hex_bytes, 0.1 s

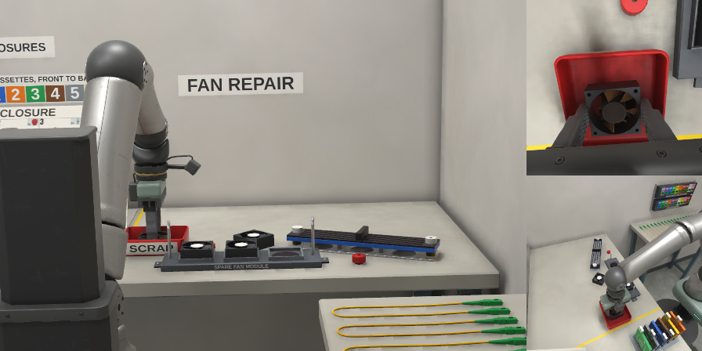R -235 473 1742, 0 100 0, 1 0 -100, 59. Camera 501, 0 20 98, 100 2 0

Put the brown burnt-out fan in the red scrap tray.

800800800800800800542
